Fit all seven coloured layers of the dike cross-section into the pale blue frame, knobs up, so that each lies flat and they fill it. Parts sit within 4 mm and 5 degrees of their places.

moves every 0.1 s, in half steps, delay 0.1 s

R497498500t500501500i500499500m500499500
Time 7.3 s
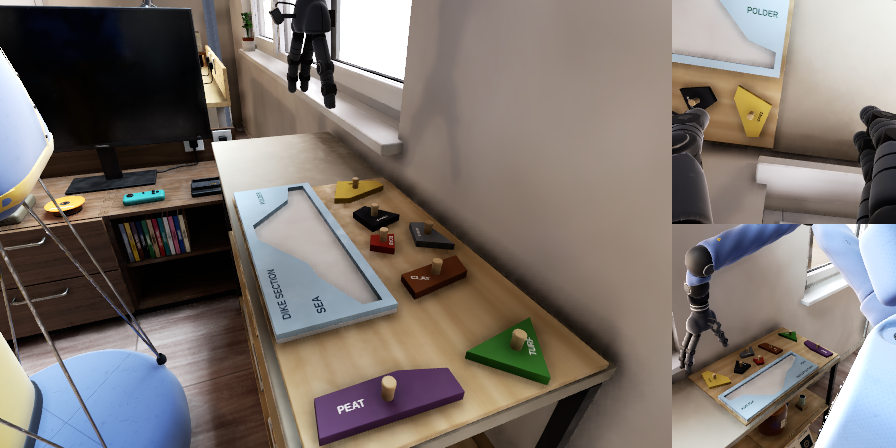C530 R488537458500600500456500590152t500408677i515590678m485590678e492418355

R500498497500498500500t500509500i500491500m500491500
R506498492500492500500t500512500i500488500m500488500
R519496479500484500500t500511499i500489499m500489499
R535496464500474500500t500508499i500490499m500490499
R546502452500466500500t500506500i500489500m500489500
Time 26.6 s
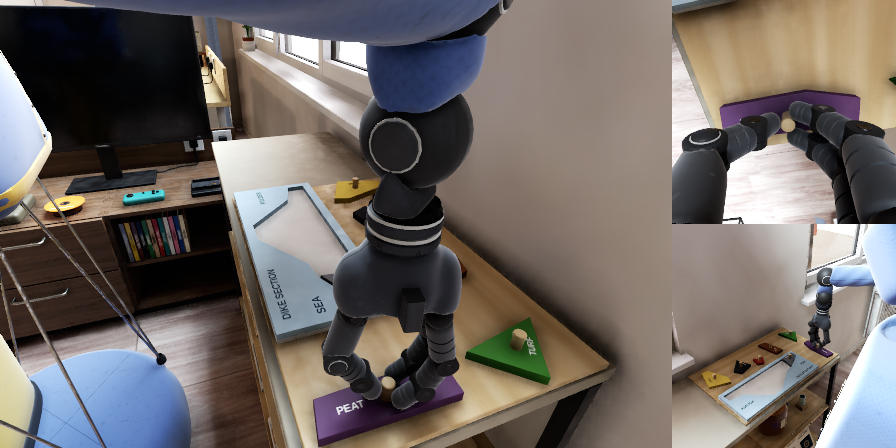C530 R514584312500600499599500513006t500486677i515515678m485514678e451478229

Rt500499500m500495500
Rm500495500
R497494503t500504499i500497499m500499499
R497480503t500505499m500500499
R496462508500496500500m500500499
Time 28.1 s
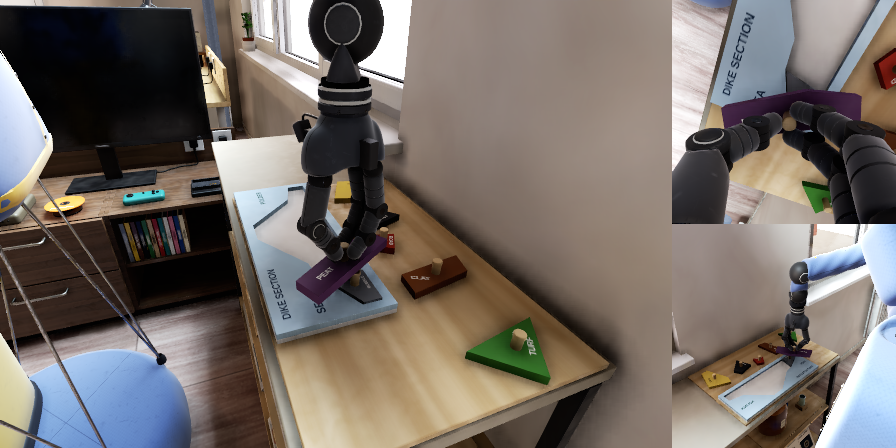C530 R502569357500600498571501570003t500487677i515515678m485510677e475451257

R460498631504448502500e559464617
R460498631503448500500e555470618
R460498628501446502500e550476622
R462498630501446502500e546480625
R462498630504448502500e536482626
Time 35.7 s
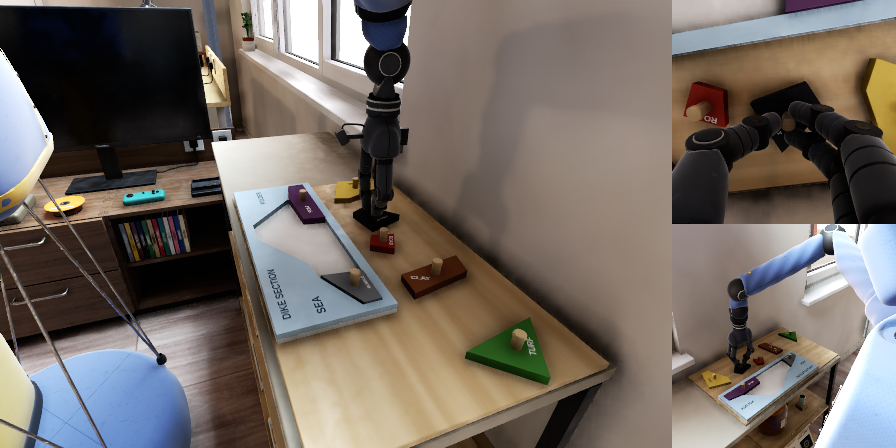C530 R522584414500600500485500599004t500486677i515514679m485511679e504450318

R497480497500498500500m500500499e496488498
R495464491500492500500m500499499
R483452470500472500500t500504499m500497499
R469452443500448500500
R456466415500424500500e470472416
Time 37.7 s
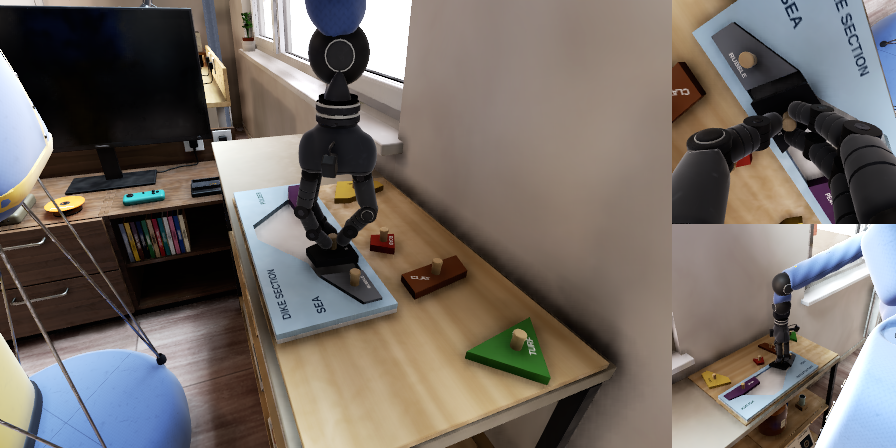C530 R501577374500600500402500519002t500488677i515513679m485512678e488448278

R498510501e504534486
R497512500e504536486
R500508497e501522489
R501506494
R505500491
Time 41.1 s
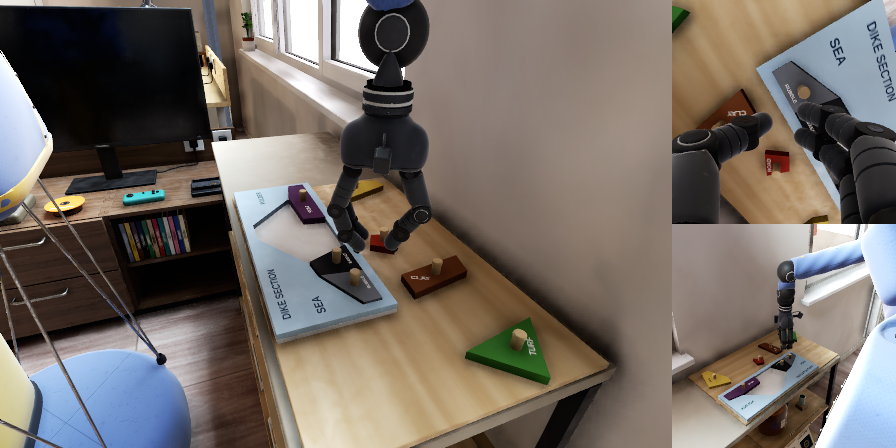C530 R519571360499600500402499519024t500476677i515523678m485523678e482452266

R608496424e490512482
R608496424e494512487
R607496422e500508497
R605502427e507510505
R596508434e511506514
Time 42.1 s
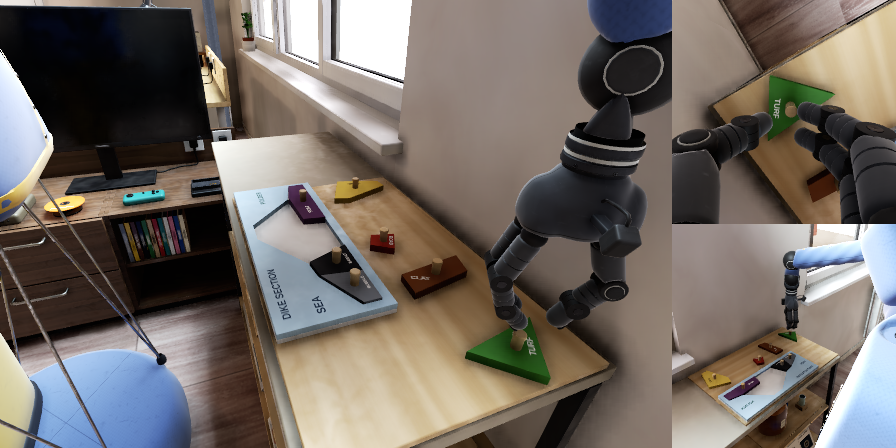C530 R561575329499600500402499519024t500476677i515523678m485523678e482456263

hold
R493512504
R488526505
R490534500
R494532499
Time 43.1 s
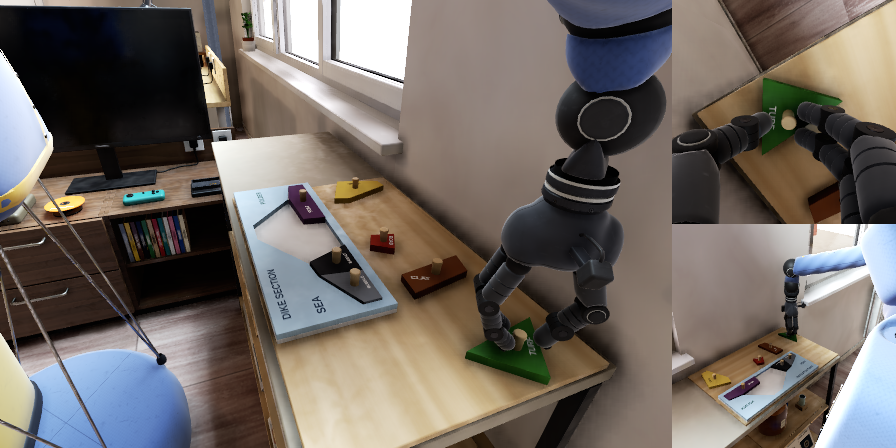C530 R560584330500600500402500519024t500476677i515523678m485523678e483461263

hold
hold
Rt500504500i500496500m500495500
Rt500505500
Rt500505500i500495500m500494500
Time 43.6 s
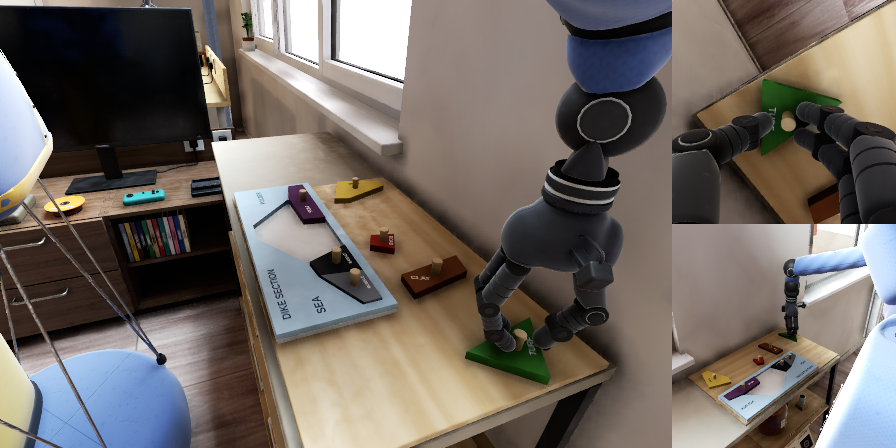C530 R560584330500600500402500519020t500478677i515521678m485520678e483462263

Rt500505500i500495500m500494500
Rt500505500i500495500m500494500
Rt500505500i500495500m500494500
Rt500505500i500495500m500494500
Rt500499500i500501500m500494500
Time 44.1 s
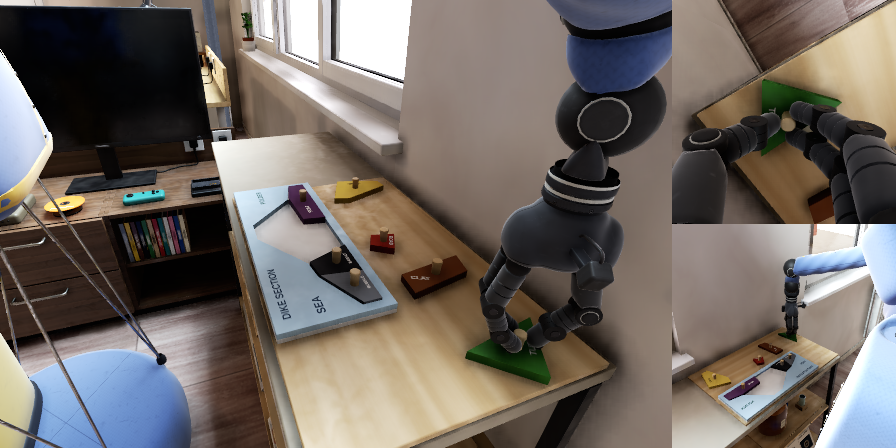C530 R560584330500600500402500519005t500486677i515515678m485512679e483462263

Rt500502499i500498499m500498499
Rm500500499
R497492500t500505499i500496499m500500499
R495478504t500504499
R490460510500498500500m500498499
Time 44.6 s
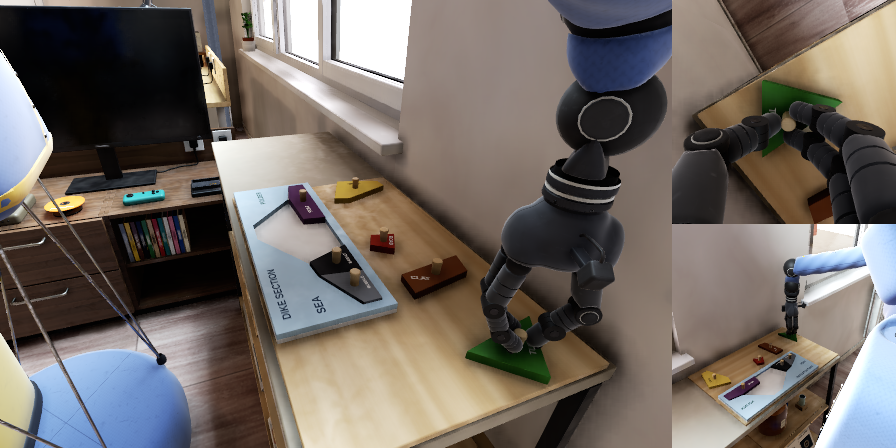C530 R560584330500600500402500519003t500487677i515514678m485510678e482462263

R472438526500494500500e493478498
R449426545500490500500e490470498
R426438568500486500500e495474504
R412462582498484501500e505482512
R407484589498482501500e512488521
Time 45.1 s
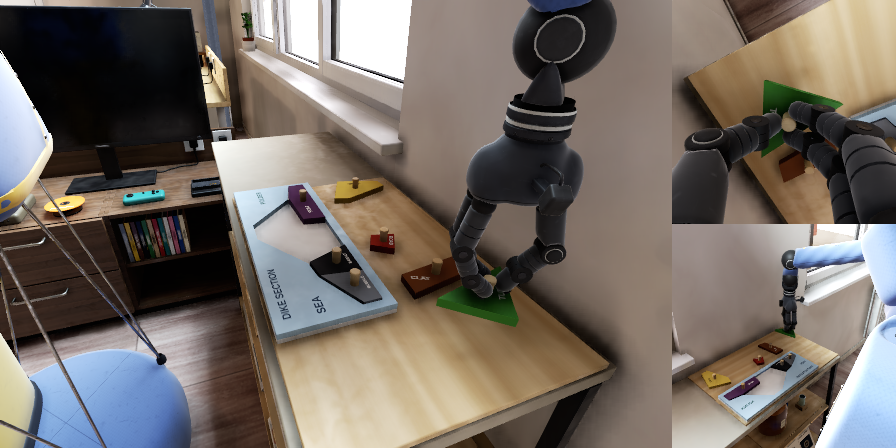C530 R548570341501600500401501511003t500487677i515514678m485510678e480456261

R406494590500480503500e516490526
R405498589501480502500e518492532
R405498589501480502500e522490539
R404498591501480502500e524486545
R404498591501482502500e526486551
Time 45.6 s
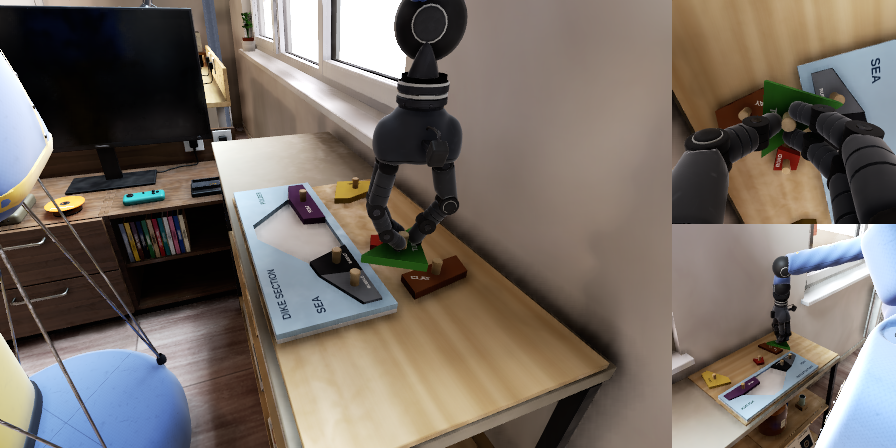C530 R525569364501600499400501494003t500487677i515514678m485510678e484452269

R403498590501482502500e528488557
R405498589501480504500e530488566
R404498591501480504500e531486573
R404500591501480502500e532488580
R404498591501482502500e531486586
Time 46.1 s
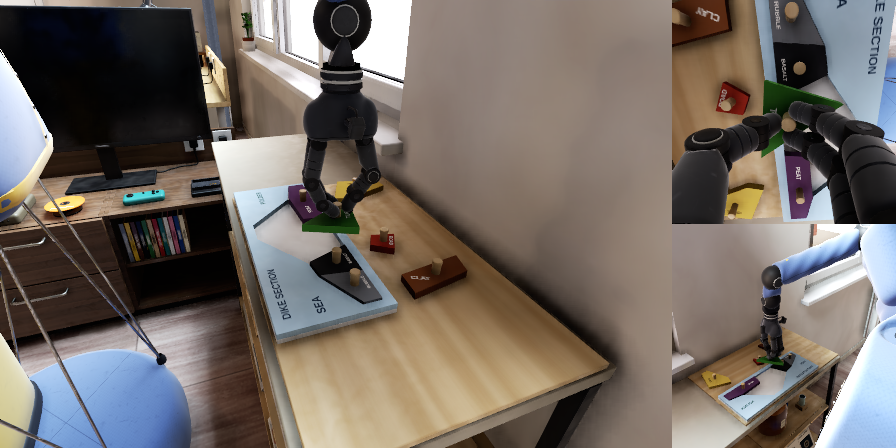C530 R501569388501600499403501477003t500487677i515514678m485510678e492446286

R405498589501482502500e529486592
R408500586501482502500e526490595
R415502580501482502500e522494590
R437516559501488502500e519508570
R461530535501492502500m500499500e516522544
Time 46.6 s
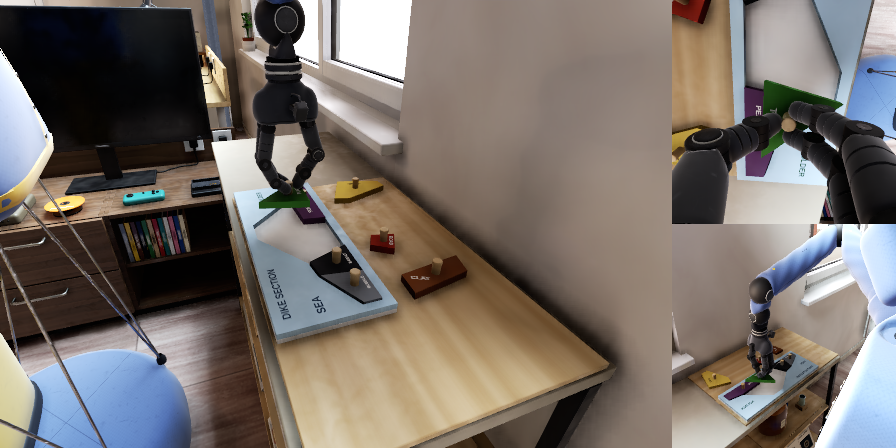C530 R478569410501600500408501461003t500487677i515514678m485510678e500442313

R481536515e514530517
R494530505e509526505
R498518501
hold
hold
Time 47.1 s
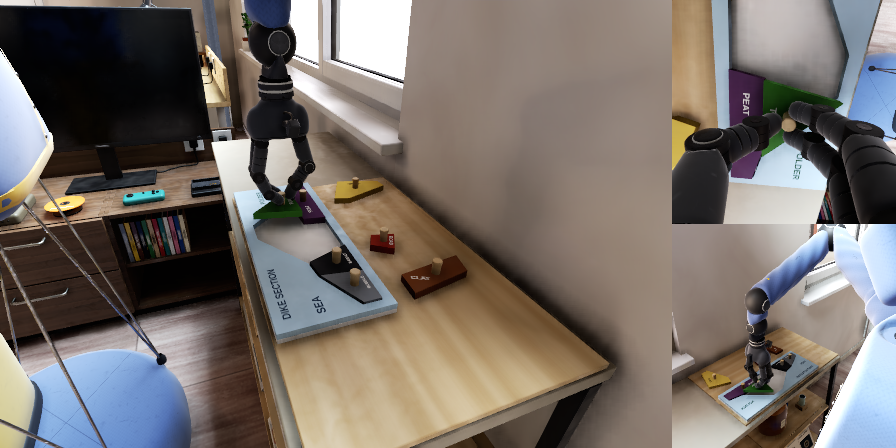C530 R476577413501600500409500459003t500487677i515514678m485510678e503446320

hold
R496498498
R496502498500498500500
R496506498
R497510500
R498514501
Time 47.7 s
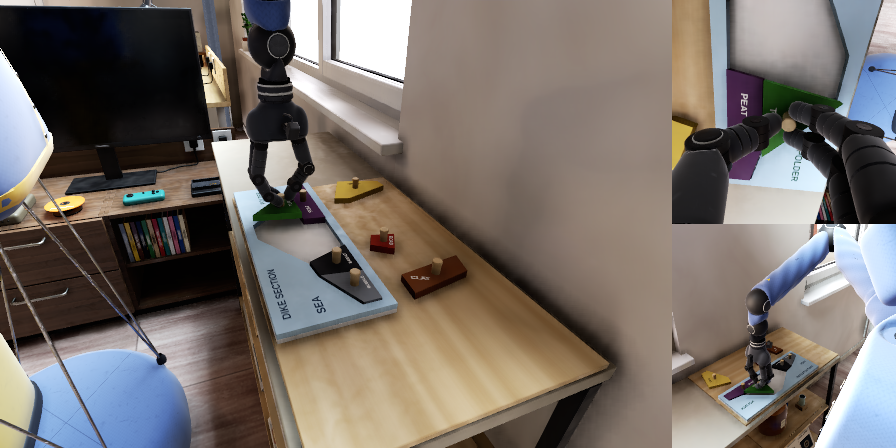C530 R475578413500600500409500459003t500487677i515514678m485510678e503447320

R498516501
R498512504
R495506507
R495504507
hold
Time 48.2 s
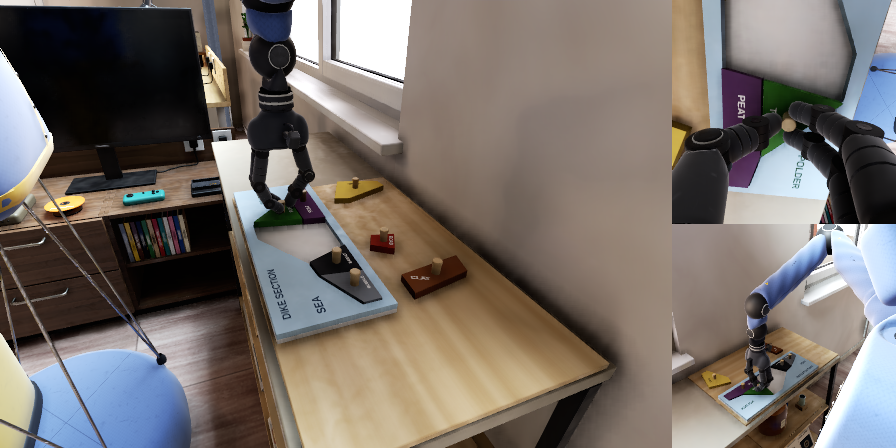C530 R475582413500600500409500459003t500487677i515514678m485510678e504449321

R498500501
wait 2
Rt500502499i500497499m500499500
Rt500501500i500499500
Rt500499500i500501500m500501500
Rt500498500i500502500m500502500
Rt500496500i500504500m500504500
Rt500495500i500505500m500505500
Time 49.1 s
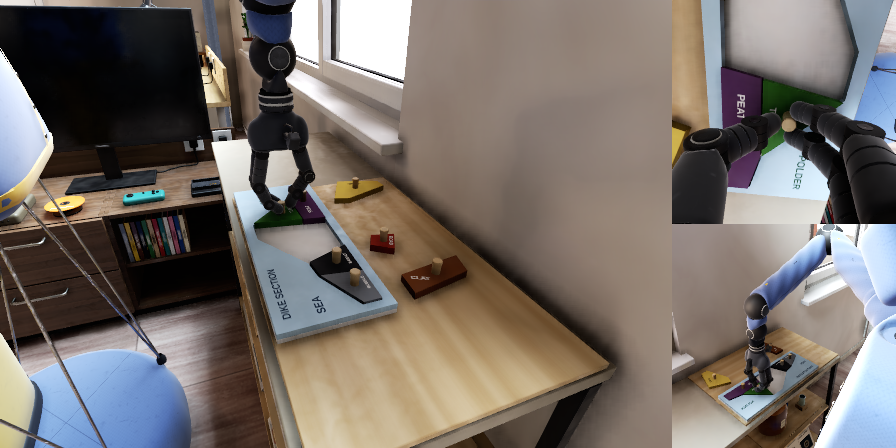C530 R475582413500600500409500459006t500485677i515516678m485511679e504450322

Rt500491500i500509500m500512500
Rt500493500i500505500m500510500
Rm500506500
hold
R497494500
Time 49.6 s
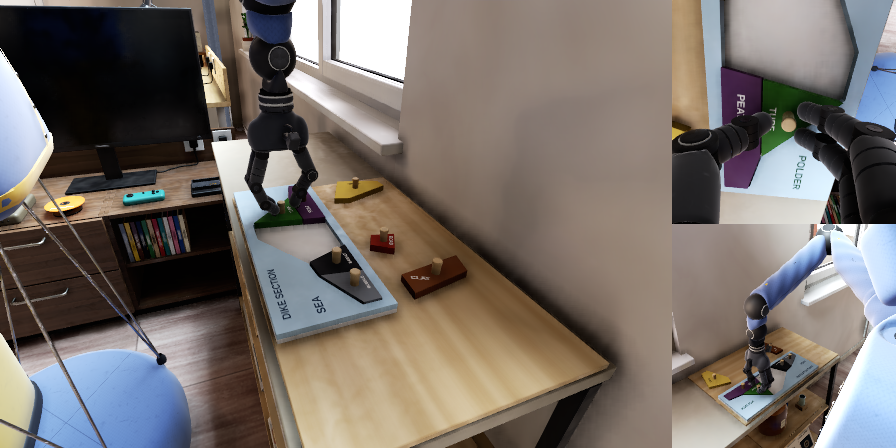C530 R475582413500600500409500459024t500476677i515523678m485522679e504450322

R497480500
R500464500
R511448494e486466473
R526442481
R555458463
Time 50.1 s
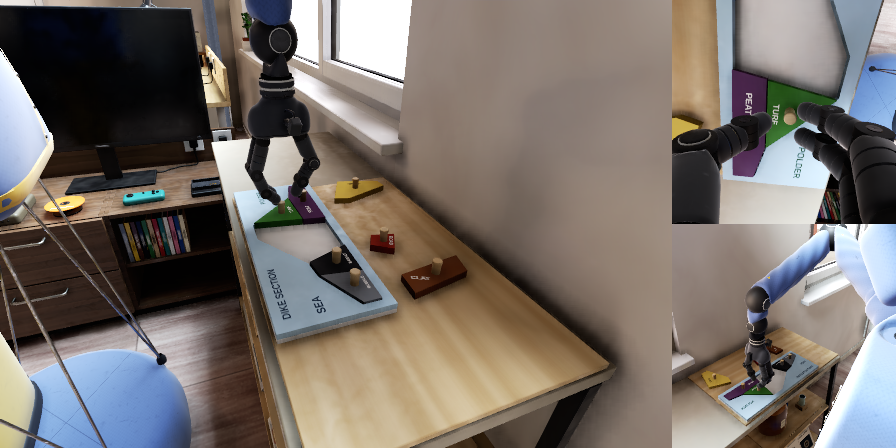C530 R477574412501600500409501459024t500476677i515523678m485522679e503446319

R582482446
R602496435e480516410
R609498431e479514414
R609496428e478514422
R609496428e478514432
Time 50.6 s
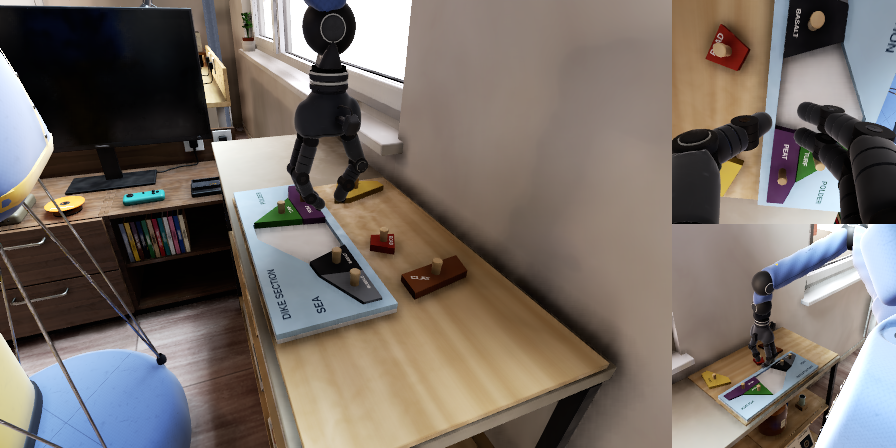C530 R501571396500600501409500458024t500476677i515523678m485522679e497445298

R609496428499500498500e481514446
R609496431e485516453
R609498431e487514462
R606498431e489514468
R591502441e495512481
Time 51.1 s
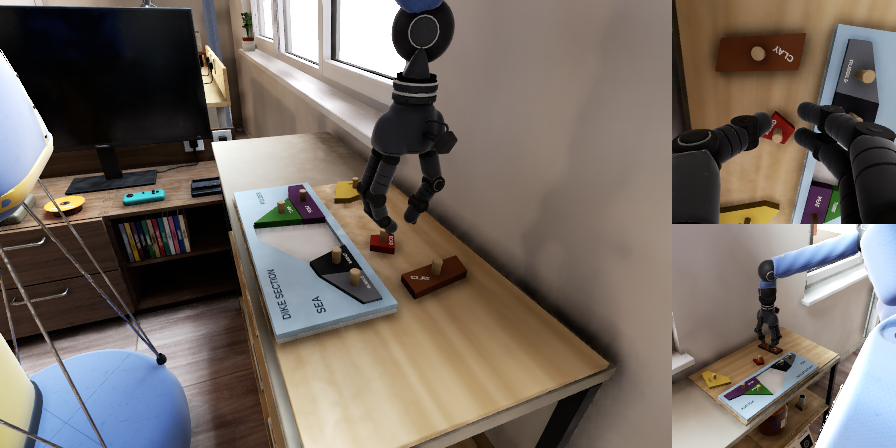C530 R530571377499600501409499458024t500476677i515523678m485522679e492449284

R571508454e500512490
R541516474
R517518489
R502512499
hold
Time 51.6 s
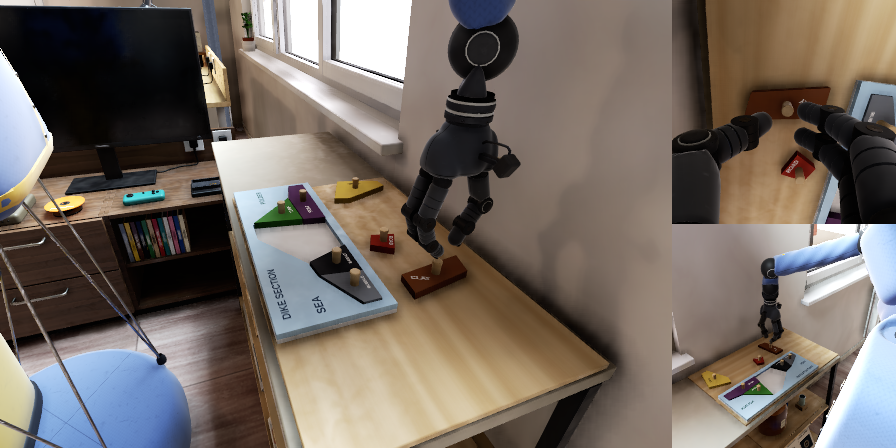C530 R543575368499600500409500458024t500476677i515523678m485522679e491451281

hold
hold
hold
R498510501
R498526501
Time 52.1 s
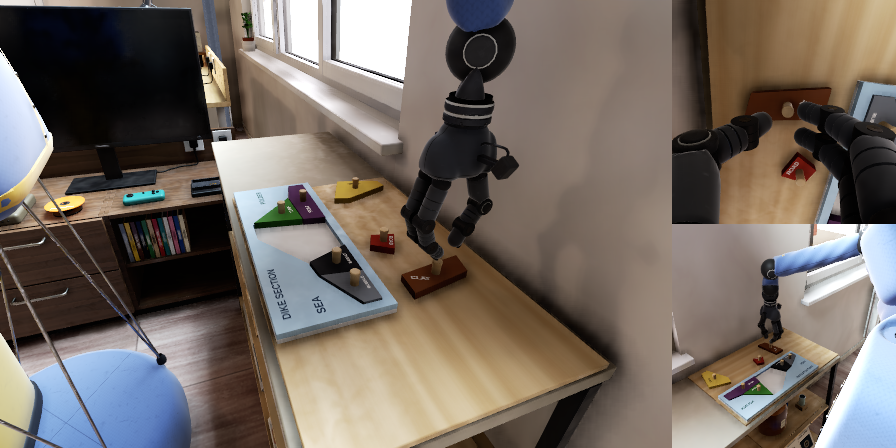C530 R543575368500600500409500458024t500476677i515523678m485522679e491452281

R498534501
R498532501
R497522500
R497512500
R496504501
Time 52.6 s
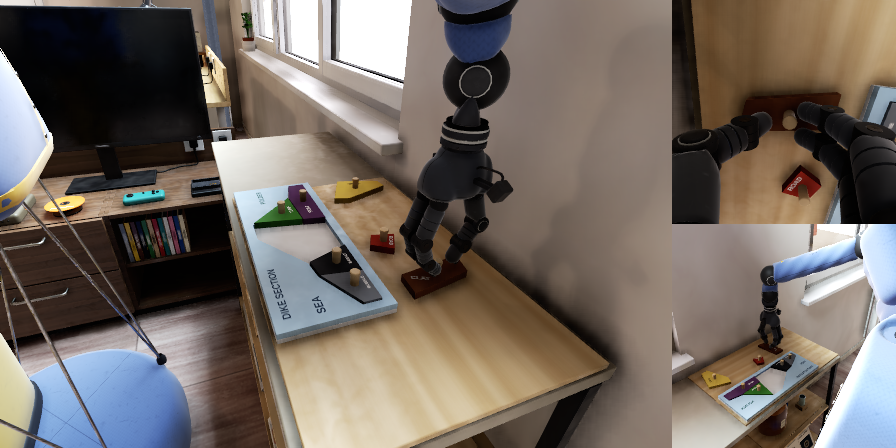C530 R543583368500600500409500458024t500476677i515523678m485522679e493456282

hold
hold
R498498501
Rt500505500i500495500m500495500
Rt500506500i500494500m500494500
Rt500506500i500494500m500494500
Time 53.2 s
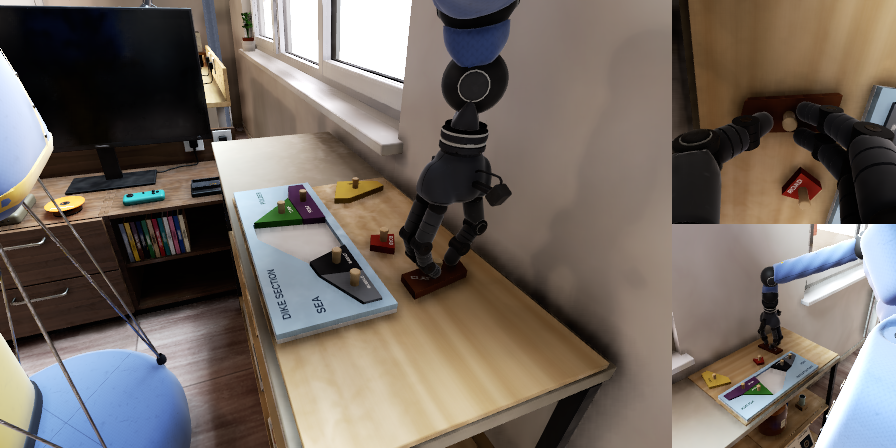C530 R543584368500600500409500458020t500478677i515521679m485520679e493456282

Rt500506500i500494500m500494500
Rt500506500i500494500m500494500
Rt500506500i500494500m500494500
Rt500506499i500493499m500493499
Rt500502499i500497499m500498499
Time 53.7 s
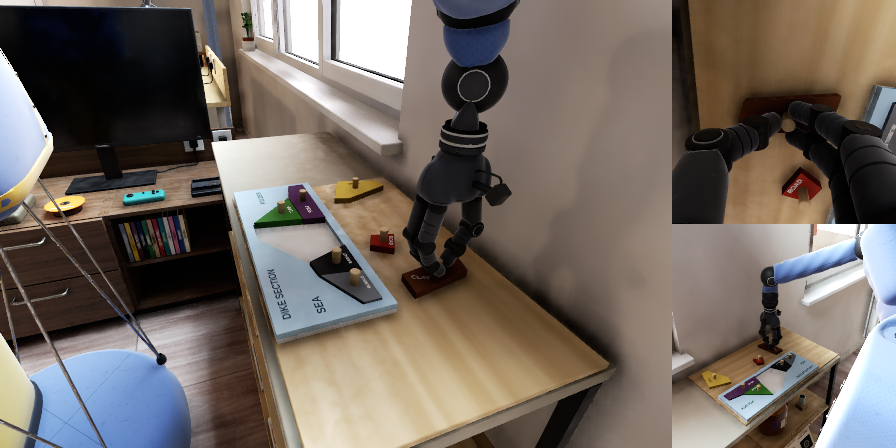C530 R543584368500600500409500458004t500486677i515513679m485512679e493456282

R497494500t500503498i500497498m500498498
R496478501500498500500
R488458505500492500500e493480498
R466436509500472500500e486466493
R442422514500448500500e481458487
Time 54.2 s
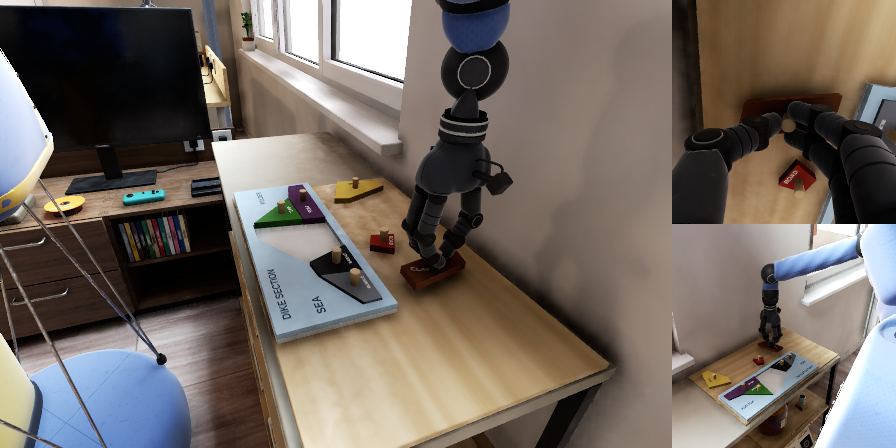C530 R542579368500600500411500454003t500487677i515513678m485511678e492454281

R414424521500422500500
R398442527498406501500
R391468528498398501500e489474499
R389488529498396501500e494478505
R389496529500396503500e498484507
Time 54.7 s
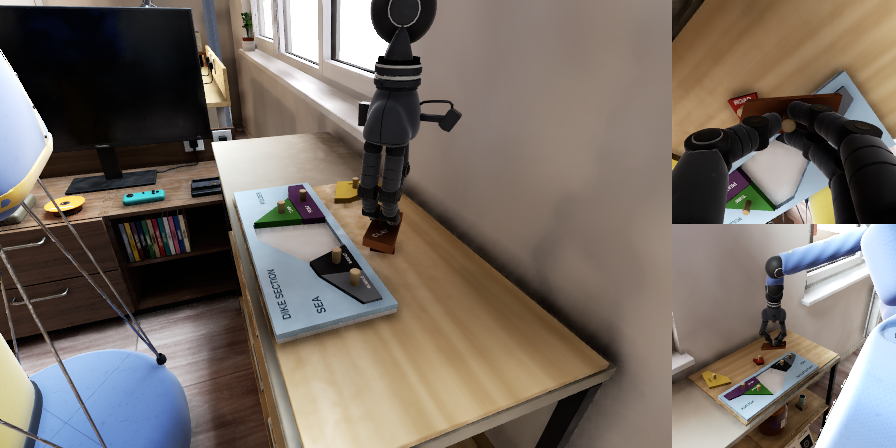C530 R518565375501600500469501405003t500487677i515513678m485511678e487444278

R389498529500396503500e501484514
R389502529500396503500
R391510528500400503500
R405530523500414503500e517506530
R426550520500432503500e524520535
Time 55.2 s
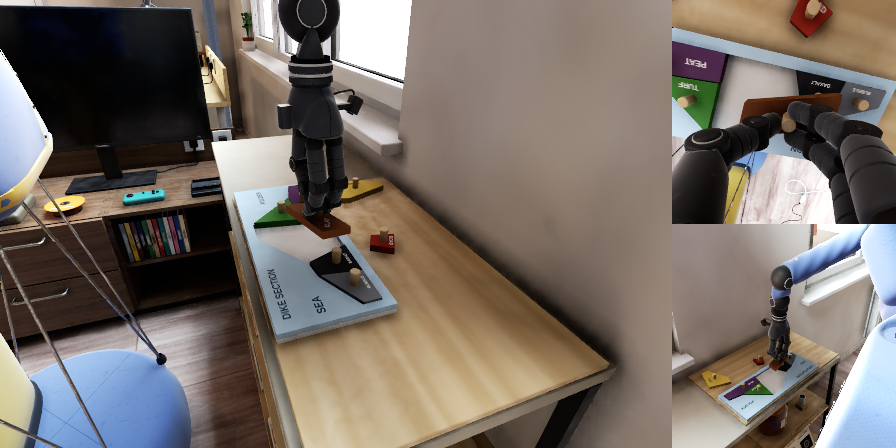C530 R490567382501600500557499418003t500487677i515513678m485511678e488439283

R455550514501458502500e522544518
R478536505501482502500e516558494
R493516501e507542486
R497504500
hold
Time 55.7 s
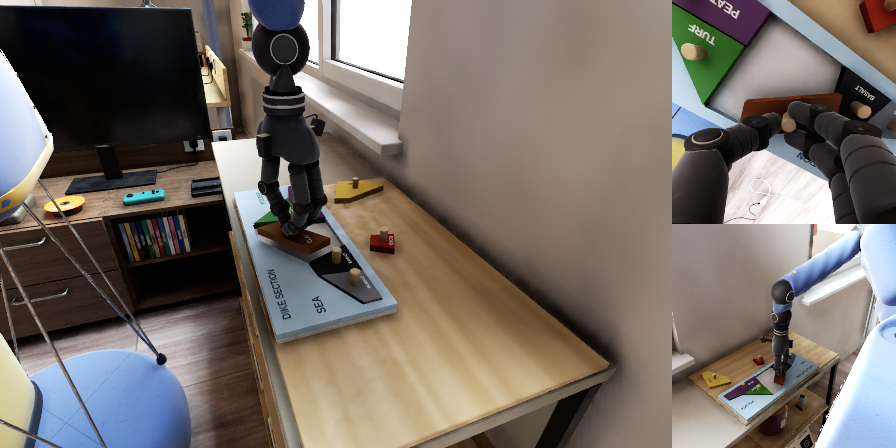C530 R482576384500600500576500435003t500487677i515513678m485511678e493447288

hold
R497500503500502500500
R498502504500504500500
R500506503500504500500
R498508501
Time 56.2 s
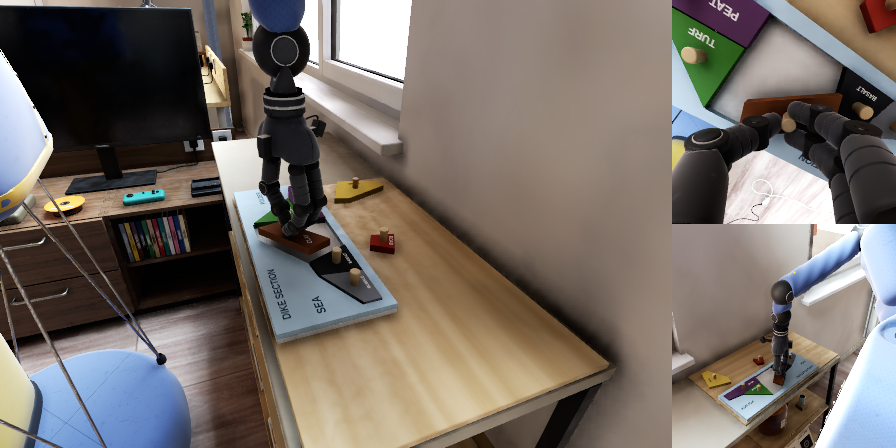C530 R482577385500600500575500434003t500487677i515513678m485511678e493447288

R497514500
R497516500
R496514498
R496506498
R497504497
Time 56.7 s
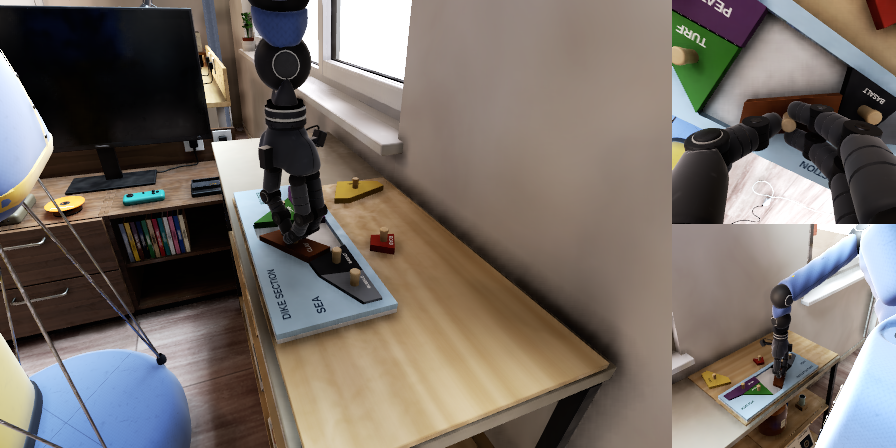C530 R482581385500600500575500433003t500487677i515513678m485511678e494450289

hold
R497500500
hold
hold
hold
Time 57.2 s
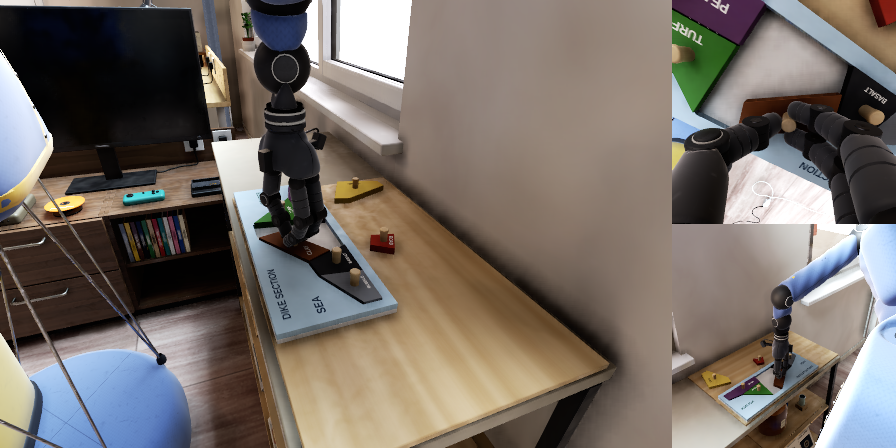C530 R482582384500600500575500433003t500487677i515513678m485511678e494451288

Rt500501499i500498499m500499500
Rt500496500i500503500m500504500
Rt500491500i500508500m500509500
Rt500490500i500509500m500511500
hold
R498498501t500497500
